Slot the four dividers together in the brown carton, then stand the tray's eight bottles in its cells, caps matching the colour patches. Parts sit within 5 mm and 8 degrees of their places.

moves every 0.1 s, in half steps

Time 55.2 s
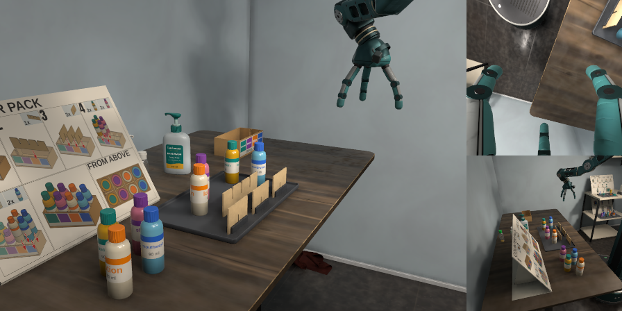C516 R590544550500600500421500561148t500416653i573542653m427542653e591471498

hold
R490500500500498500500t500506500i495497500m505497500
R474498498500496500500t500512500i490494500m510494500
R450496494500482500500t500511500i490494500m510494500
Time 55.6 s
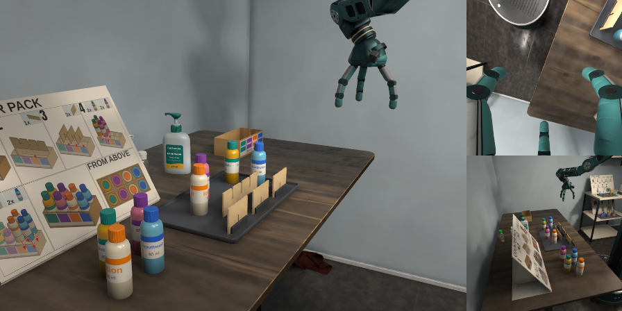C516 R588544549500600500420500560139t500422653i567539653m432539653e590470498

R426494492500464500500t500509500i491495500m509495500
R410494490500450500500t500506500i491495500m509495500
R405492493500444500500t500505500i491495500m509495500
R403492492500440500500t500505500i491495500m509495500
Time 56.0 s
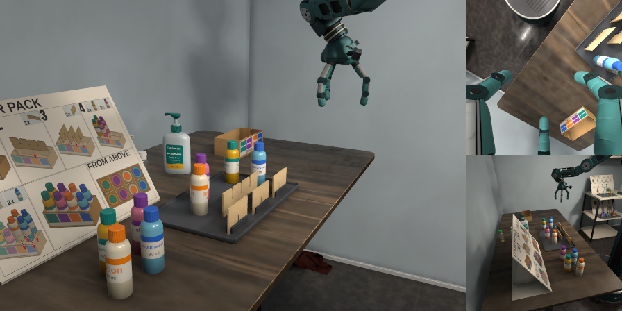C516 R569542548500600500405500530115t500432653i556532653m444532653e579470494

R402492490500438500500t500507500i491495500m509495500
R404494487500438500500t500508500i491495500m509495500
R408494481500440502500t500508500i490494500m510494500
R412492474500440502500t500508500i490494500m510494500
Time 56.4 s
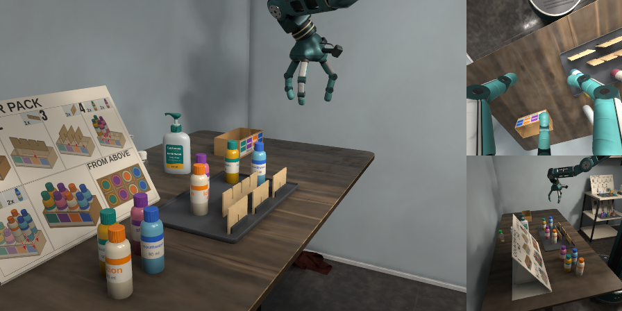C516 R546541544500600499403500478089t500442653i544525653m456525653e567468489

R416492465500440500500t500508500i490494500m510494500
R422494456500440500500t500508500i490494500m510494500
R428494449501440502500t500508500i489494500m511494500
R435494438500438502500t500511500i489494500m511494500
